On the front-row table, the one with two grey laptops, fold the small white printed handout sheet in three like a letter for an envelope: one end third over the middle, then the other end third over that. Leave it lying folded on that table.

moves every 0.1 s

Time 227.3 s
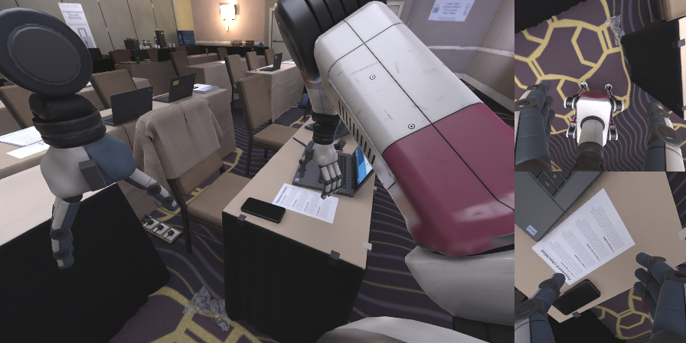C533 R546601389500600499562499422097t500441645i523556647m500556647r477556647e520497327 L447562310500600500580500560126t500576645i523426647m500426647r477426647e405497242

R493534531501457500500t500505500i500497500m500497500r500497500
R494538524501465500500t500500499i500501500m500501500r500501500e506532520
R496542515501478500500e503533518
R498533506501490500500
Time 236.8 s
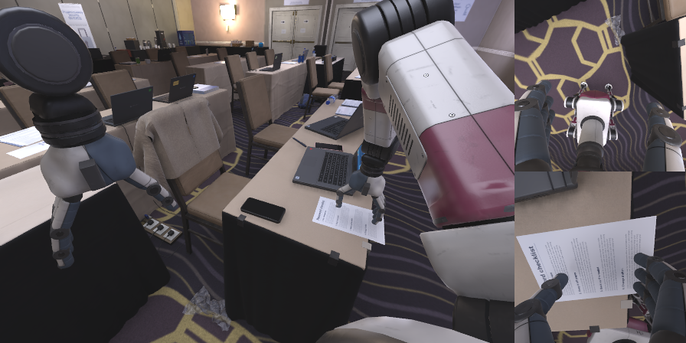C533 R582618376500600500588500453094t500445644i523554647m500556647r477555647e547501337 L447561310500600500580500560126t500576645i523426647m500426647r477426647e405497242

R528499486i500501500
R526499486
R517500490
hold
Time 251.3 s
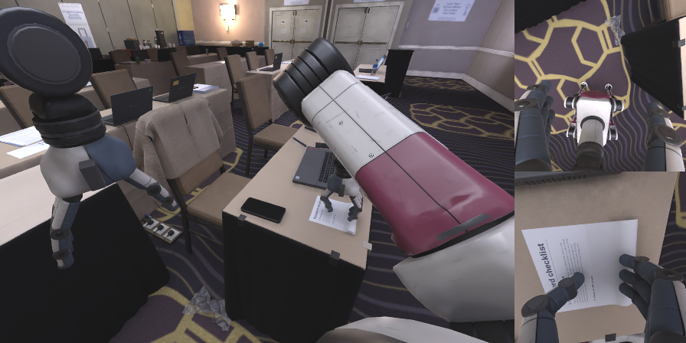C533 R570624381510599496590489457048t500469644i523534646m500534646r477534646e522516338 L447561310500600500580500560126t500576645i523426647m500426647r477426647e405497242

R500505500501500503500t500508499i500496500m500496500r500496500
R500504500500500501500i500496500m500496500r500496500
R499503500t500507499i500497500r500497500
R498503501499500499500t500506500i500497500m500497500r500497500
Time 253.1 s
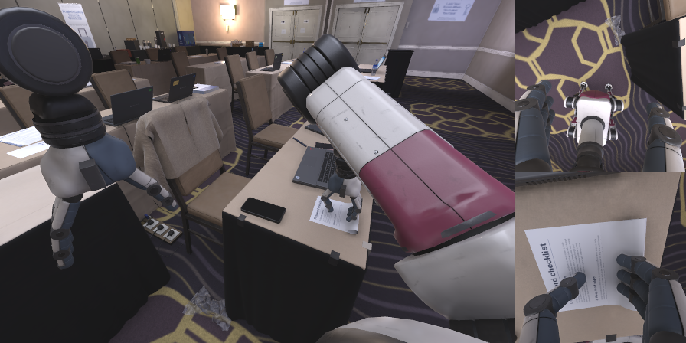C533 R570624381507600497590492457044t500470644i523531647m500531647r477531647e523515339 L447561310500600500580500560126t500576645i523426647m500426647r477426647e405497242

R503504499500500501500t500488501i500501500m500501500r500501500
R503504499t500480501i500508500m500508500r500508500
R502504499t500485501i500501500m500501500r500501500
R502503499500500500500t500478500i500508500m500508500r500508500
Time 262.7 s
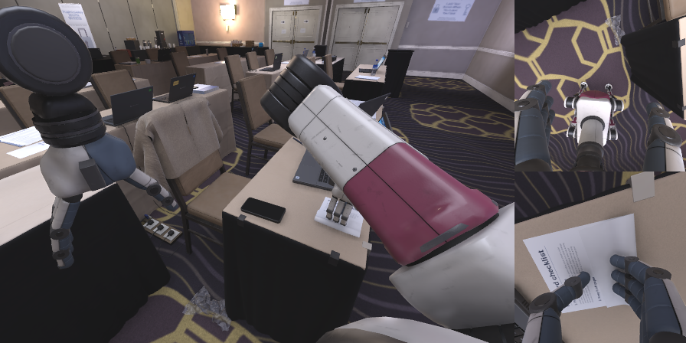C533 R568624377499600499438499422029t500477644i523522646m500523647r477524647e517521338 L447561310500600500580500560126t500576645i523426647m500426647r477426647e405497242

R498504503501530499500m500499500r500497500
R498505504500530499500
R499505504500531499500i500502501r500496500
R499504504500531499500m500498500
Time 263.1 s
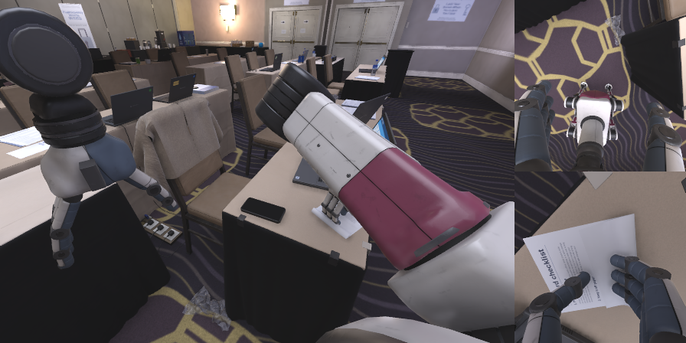C533 R568625378499600500409499460029t500477644i523522647m500523647r477524647e514524338 L447562310500600500580500560126t500576645i523426647m500426647r477426647e405497243

R500504504500530499500
R501504505500530499500r500496500
R503504505500530499500
R504504504500530499500
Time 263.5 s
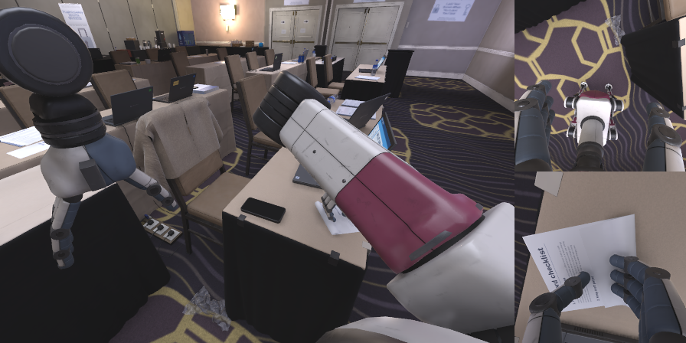C533 R568625379499600500400499501028t500477644i523522647m500522647r477522647e514526338 L447562310500600500580500560126t500576645i523426647m500426647r477426647e405497243

R506504504500530500500
R511504503500530500500
R516504501500528499500
R521504496499520499500
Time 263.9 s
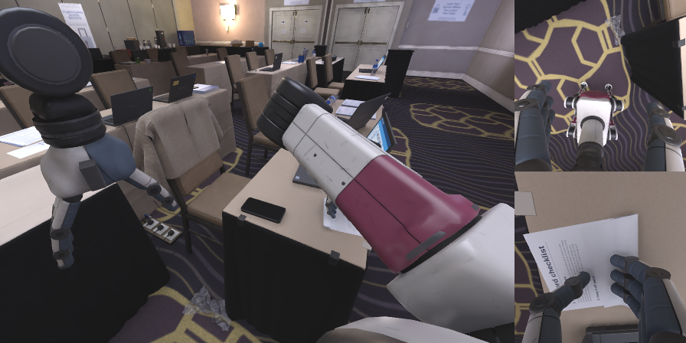C533 R571625380499600501409499541028t500477644i523523647m500522647r477522647e515529339 L447562310500600500580500560126t500576645i523426647m500426647r477426647e405497242

R525504492499510499500
R527505490500504499500
R526505489i500498500
R518505492i500494500m500501500r500499500
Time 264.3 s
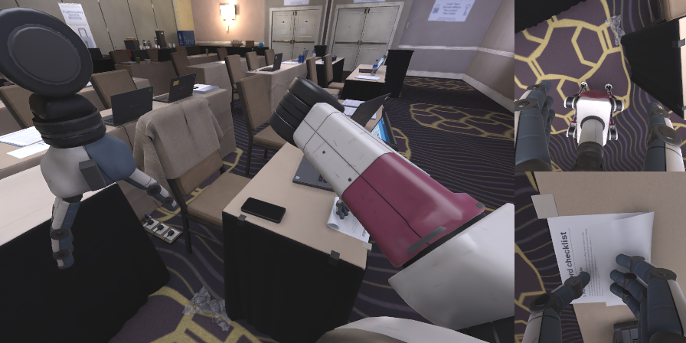C533 R581624377498600501413498549027t500477644i523531648m500521647r477520647e521528342 L447562310500600500580500560126t500576645i523426647m500426647r477426647e405497243

Ri500490499r500502500
R503505499499500498500i500488499
Ri500486499
Ri500486499
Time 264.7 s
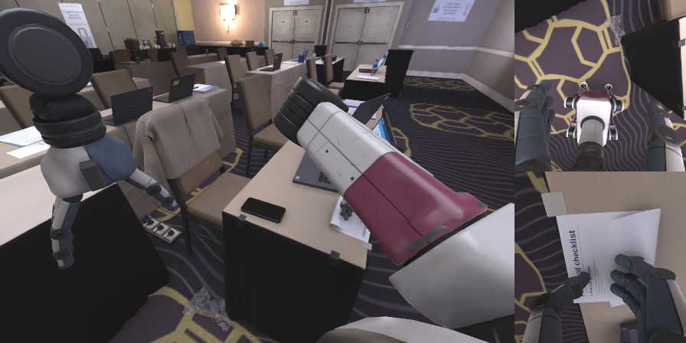C533 R582624376498600500413498550028t500477644i523528647m500522647r477521647e523529342 L447562310500600500580500560126t500576645i523426647m500426647r477426647e406497242

Ri500486498
Rt500498501i500490498m500502500r500503500
R502500499
R502494499r500504500
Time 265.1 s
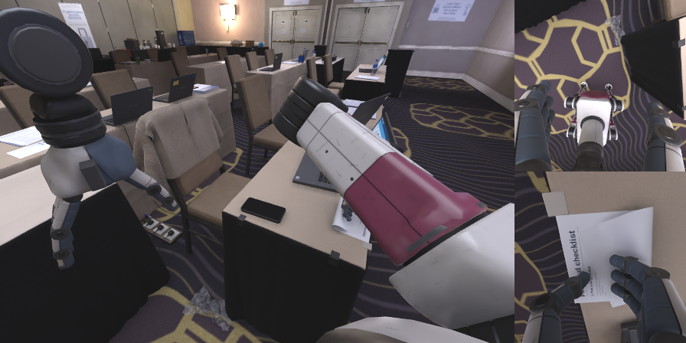C533 R583625376498600500413499550029t500476645i523522647m500522647r477522647e522529342 L447562310500600500580500560126t500576645i523426647m500426647r477426647e405497242

R501480500500494499500t500490500i500509500m500510500r500511500
R500465499500486499500t500482500i500522501m500517500r500517500
R502465499500474499500t500475500i500529501m500524500r500523500e500473493
R503476498500462500500t500474500i500530501m500524500r500524500
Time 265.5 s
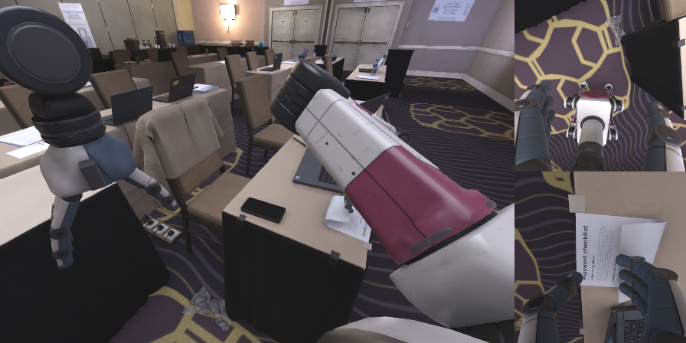C533 R583614376500600500407500537051t500466645i523530647m500534647r477534647e521521339 L447561310500600500580500560126t500576645i523426647m500426647r477426647e405497242

R505489498500455500500i500520500
R505496498500453500500t500489499
R505499497500453499500i500504499
R505500497500453499500
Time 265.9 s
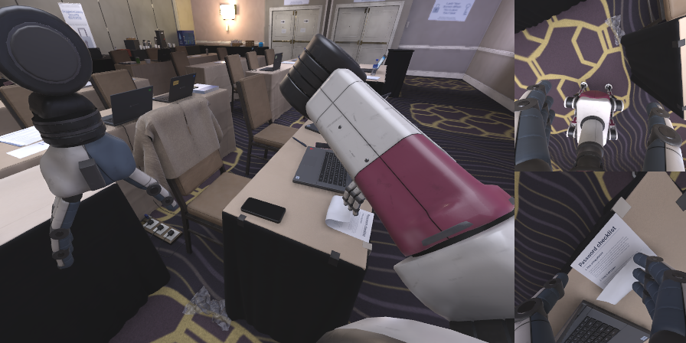C533 R585610374500600501406500465092t500444645i523554647m500554647r477555647e525514339 L447561310500600500580500560126t500576645i523426647m500426647r477426647e405497242

R505500497500453500500e513487499
R505500498500453500500e515486499
R505501498500454499500e514486498
R505501497500454499500
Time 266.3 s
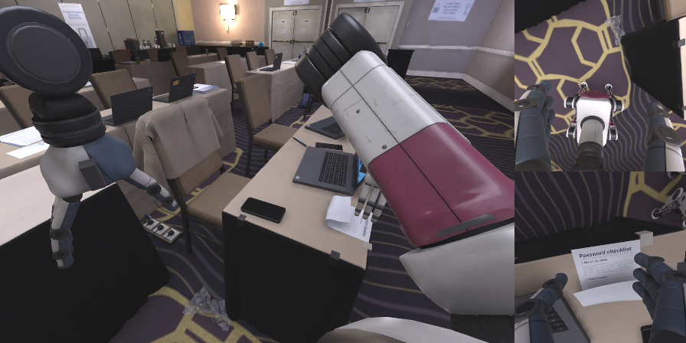C533 R587610373500600500449500414093t500444645i523555647m500554647r477555647e530509338 L447561310500600500580500560126t500576645i523426647m500426647r477426647e405497242

R504500497500453500500
R505500497499453500500
R505500498500453500500
R505500498500453500500e519486496
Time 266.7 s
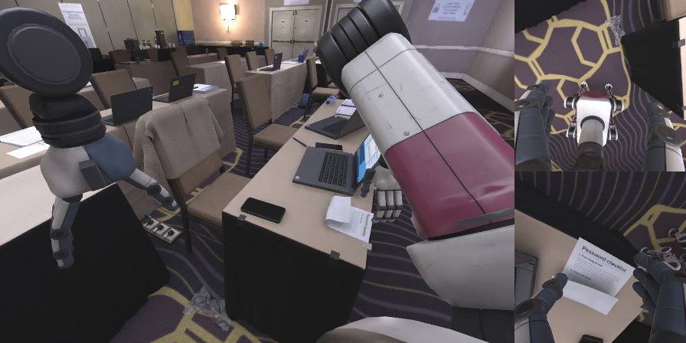C533 R589610373500600500507500400093t500444645i523555647m500554647r477555647e537503337 L447561310500600500580500560126t500576645i523426647m500426647r477426647e405497242

R505501497500453500500e522484495
R505503497500453499500e523487495
R504513498500456500500
R502523499500460500500
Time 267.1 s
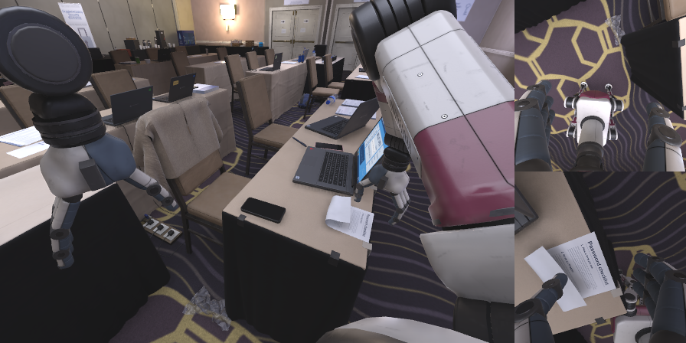C533 R591612371500600500574500433093t500444645i523555647m500554647r477555647e547498335 L447561310500600500580500560126t500576645i523426647m500426647r477426647e405497242

R501521499500473500500
R500509500501488500500
hold
hold
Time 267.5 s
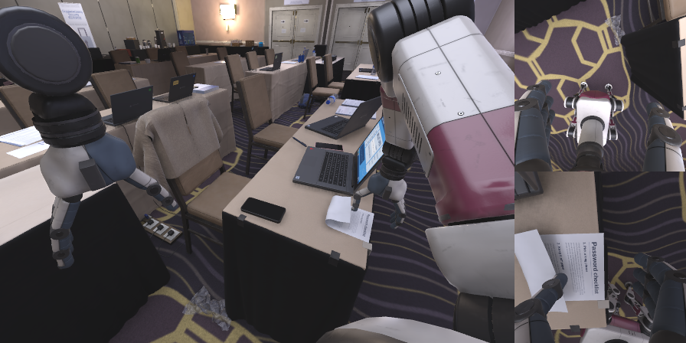C533 R592617371500600500588501453093t500444645i523555647m500554647r477555647e552499336 L447561310500600500580500560126t500576645i523426647m500426647r477426647e405497242

hold
R497498499500502502500t500502500
R493495497502502504500t500505500i500496500m500497500r500497500
R492494496503502505500t500504500i500495500m500496500r500496500
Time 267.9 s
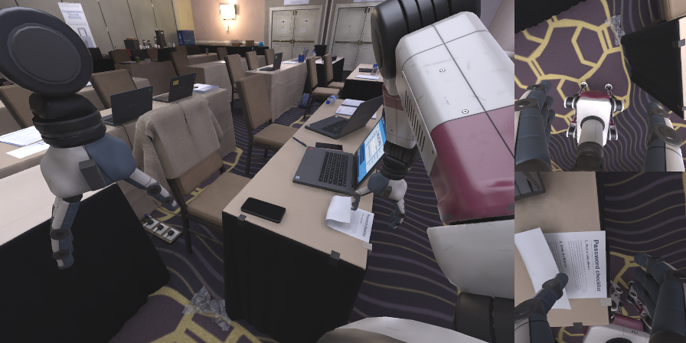C533 R590616371497600502587504452091t500445645i523554647m500554647r477555647e553498335 L447561310500600500580500560126t500576645i523426647m500426647r477426647e405497242

R492495496503502505500t500504500i500495500r500496500
R491496497502502505500i500495500m500496500r500496500
R491497498502501504500i500495500m500496500r500496500
R490498499502501503500t500502500i500495500m500496500r500496500
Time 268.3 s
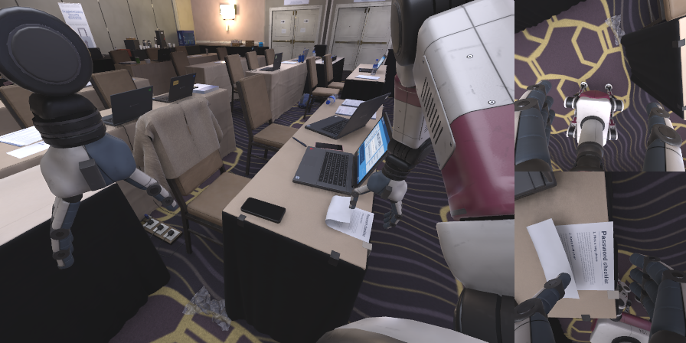C533 R586614369490599506586511450083t500449645i523548647m500549647r477550647e556494332 L447562310500600500580500560126t500576645i523426647m500426647r477426647e405497242

R490499499502501503500t500506500i500495500m500496500r500496500e498497498
R489499500t500503500i500495500m500496500r500495500e497497498
R489500499501500502500t500507500i500495500m500496500r500495500e500496497
R489500499501500503500t500503500i500495500m500496500r500495500
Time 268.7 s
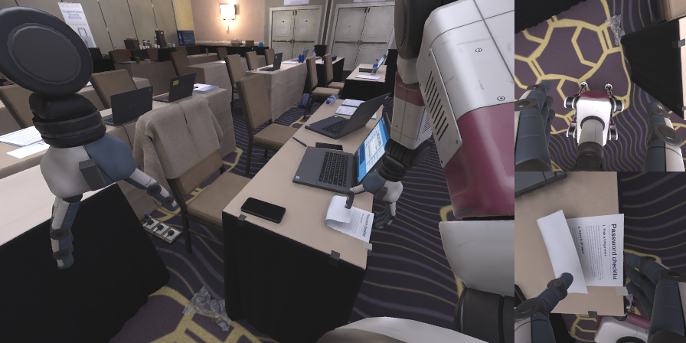C533 R582614369487599508585515449075t500452645i523542647m500545647r477545647e556492331 L447561310500600500580500560126t500576645i523426647m500426647r477426647e405497242

R490500499501500503500t500506500i500495500m500495500r500495500
R490501500502500503500t500508500i500495500m500495500r500495500
R491501500t500508500i500495500m500495500r500495500
R492502499501500502500t500505500i500495500m500495500r500495500
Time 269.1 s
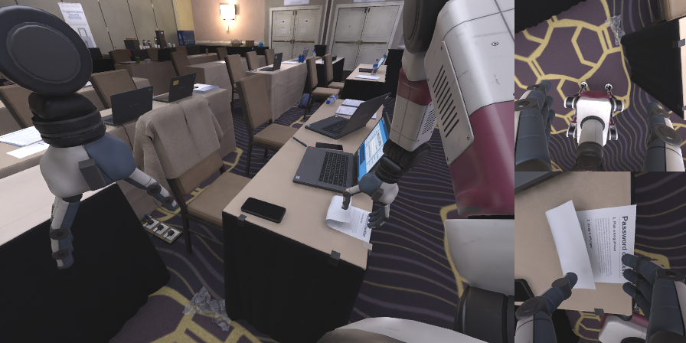C533 R578614369483598510584520450063t500460645i523537647m500540647r477539647e558491330 L447561310500600500580500560126t500576645i523426647m500426647r477426647e405497242

R492502499501500503500t500505500i500495500m500495500r500495500e501500500
R493502499502500503500t500505500i500495500m500495500r500495500e499501501
R494502500502500502500t500505500i500495500m500495500r500495500e499501501
R495503499501500502500t500505500i500495500m500495500r500495500e502502501
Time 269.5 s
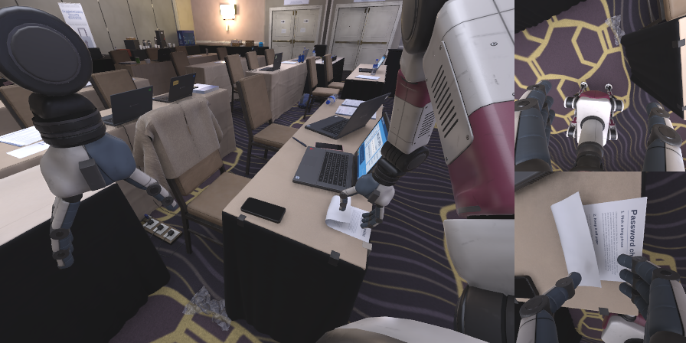C533 R574615369480597512583524450052t500465645i523532647m500534647r477534647e558491330 L447561310500600500580500560126t500576645i523426647m500426647r477426647e405497242

R495505499501500503500t500505500i500495500m500494500r500495500e503503502
R495507500502500503500t500505500i500496500m500494500r500495500e508504502
R496509500502500503500t500505500i500497500m500494500r500495500
R498511499t500502500i500499500m500498500r500498500
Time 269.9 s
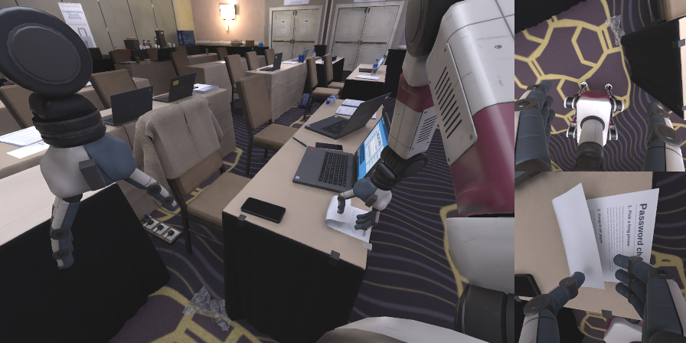C533 R572618369476596514582528451041t500470645i523527647m500528647r477528647e561492331 L447561310500600500580500560126t500576645i523426647m500426647r477426647e405497242

R499512500t500506499i500497499m500497499r500497499
R499512500t500502500i500499500r500499500
R500511501499500499500i500500501m500499500
R500509501496500493500i500501500
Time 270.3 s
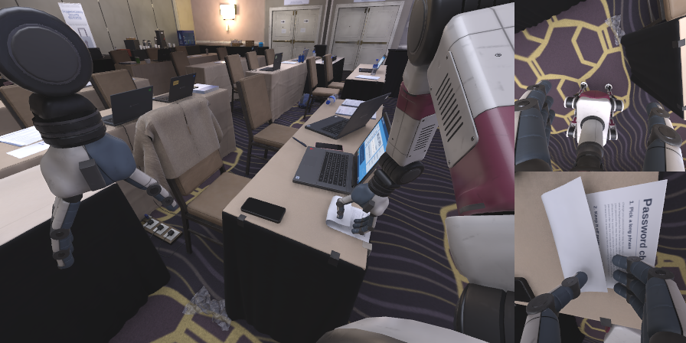C533 R572622368476596514582528451035t500473645i523525646m500526646r477526647e563496333 L447561310500600500580500560126t500576645i523426647m500426647r477426647e405497242

R497507502493500488500t500497500i500503500m500503500r500502500
R495506503494500488500i500505500m500504500r500504500
R495505503495500492500t500496500i500507500m500506500r500506500
R497505502497500495500t500496500i500508501m500508501r500507501
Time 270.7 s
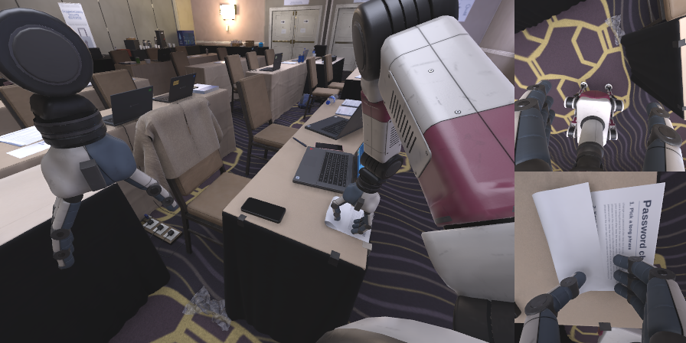C533 R571624369490599506585512449038t500471645i523526646m500526646r477527646e545500336 L447562310500600500580500560126t500576645i523426647m500426647r477426647e406497242

R497504502498500497500t500496500i500509501m500508501r500508501
R497504502t500495500i500511501m500511501r500510501
R497504501500500499500i500511501m500510501r500510501
R498504501t500494500i500513501m500512501r500512501
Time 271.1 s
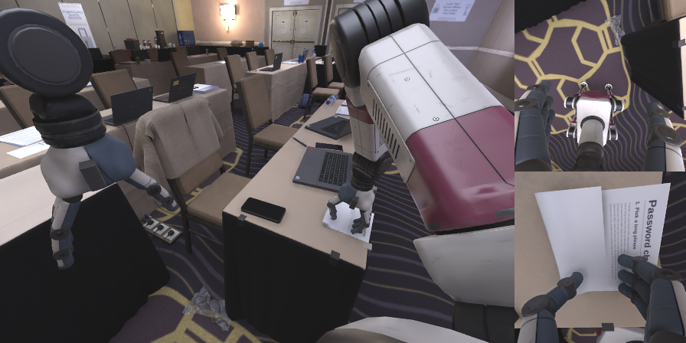C533 R570624370495600504586506449050t500466645i523533646m500533646r477534646e539501337 L447562310500600500580500560126t500576645i523426647m500426647r477426647e405497242

R498504501500500500500m500511501
R499504501t500494500i500514500m500514500r500513501
R499504501m500512500r500512501
R499504501t500494500i500514499m500514500r500514500
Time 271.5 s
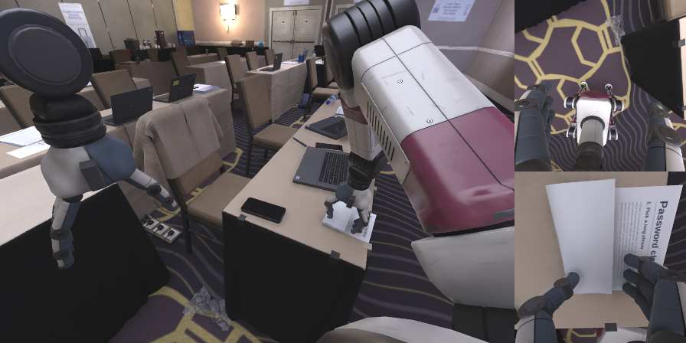C533 R568624371495600503586506449064t500461645i523542646m500542646r477540646e537502336 L447562310500600500580500560126t500576645i523426647m500426647r477426647e406497242

R499504500500500500500t500495500i500511500m500512500r500513500
R499504500t500494500i500511500m500512500r500515500
R499504501t500494500m500512500r500514500
R499504501500500501500t500494500i500506499m500511499r500514499
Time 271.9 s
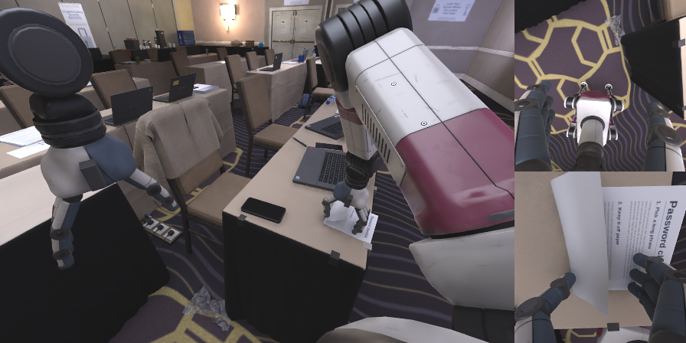C533 R567624372496600503586504449078t500455645i523554646m500550646r477548646e535503336 L447562310500600500580500560126t500576645i523426647m500426647r477426647e406497242

R499504501t500493500i500505499m500511499r500514499
R499503501i500499500r500513499
R499503501i500495501
Ri500493501m500502500r500507500
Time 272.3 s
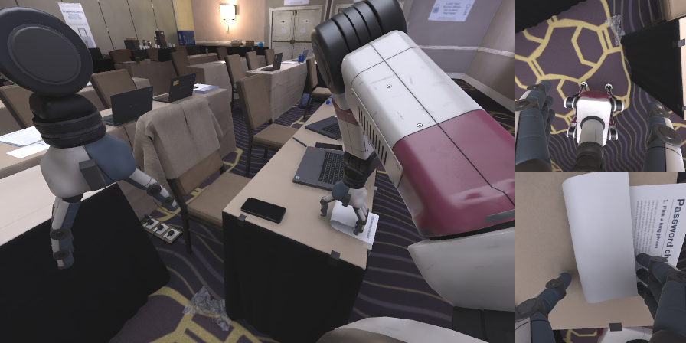C533 R566624372497600502586504449093t500449645i523557646m500560645r477557646e533504336 L447561310500600500580500560126t500576645i523426647m500426647r477426647e405497242

Ri500493501m500494501r500504500
Ri500492501m500491501r500502500
Ri500491501r500500501
Ri500491501m500492501r500499501
